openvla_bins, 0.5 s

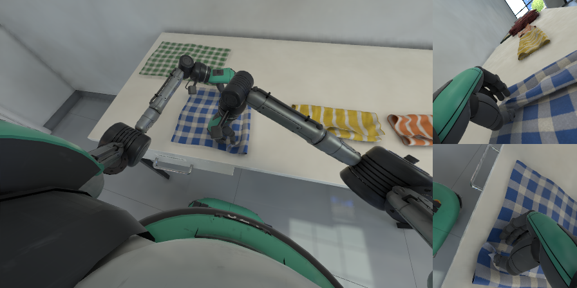R 37 -11 507, 42 56 72, -81 -13 57, 28, tips 15 25 125, 21 69 125, 3 67 126, -12 66 121, -27 69 109. L 79 -208 607, 52 39 76, -86 24 46, 24, tips 14 -28 124, 20 -66 125, 4 -66 125, -12 -66 122, -28 -68 109. Base. Head 17 54. Camera 1256, -4 -46 -89

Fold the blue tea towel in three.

120 127 129 131 122 131 91 128 125 128 128 130 128 129 131 127 128 131 128 128 132 128 120 126 129 128 117 132 84 129 130 128 128 125 128 128 125 128 128 125 127 128 125 128 128 128 128 128 128
